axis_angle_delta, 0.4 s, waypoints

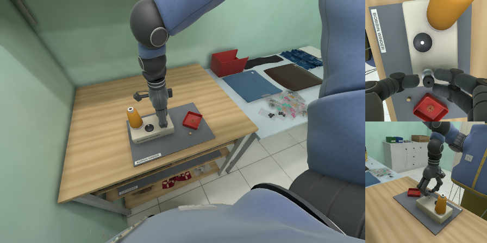R 521 -24 94, 0 0 -100, 100 -3 0, 22, tips 0 -23 158, 15 22 159, -15 22 159. Camera 129 -21 547, 61 -14 -78, -23 -97 0

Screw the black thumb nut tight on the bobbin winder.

position: 0.0 0.0 0.0; rotation: 0.00 -0.01 1.00 12.6; gripper: 2.0; thumb: 0.0 0.1 0.0; index: 0.0 0.0 0.0; middle: 0.0 -0.2 0.1
